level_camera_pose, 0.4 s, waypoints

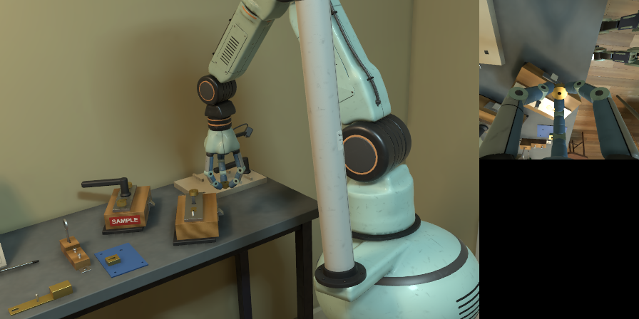R -72 534 1280, 1 100 1, 16 1 -99, 20, tips 0 -17 147, 16 10 146, -15 9 147. Base. Camera 654, -2 35 94, 100 6 0
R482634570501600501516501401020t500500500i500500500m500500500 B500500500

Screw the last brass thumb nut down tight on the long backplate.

R465635555500600500563501423006t500512495i487493493m514491492 B499500500
